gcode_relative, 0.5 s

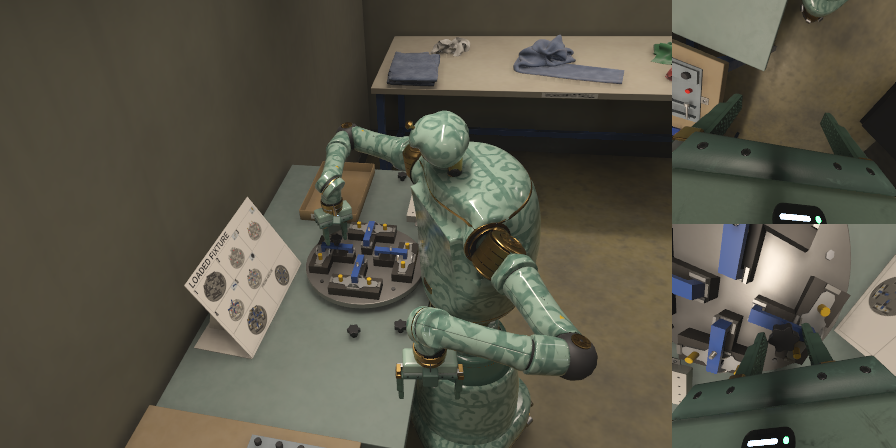R 362 -261 949, 0 0 -100, 99 12 0, 48. L 341 451 1045, 0 0 -100, -94 34 0, 110. Base. Camera 656 1178 2126, -16 -78 -61, -96 27 -9

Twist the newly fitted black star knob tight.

T1 G91 G1 X-0.7 Y0.2 Z-0.6 A0.0 B0.0 C59.2 S48.5
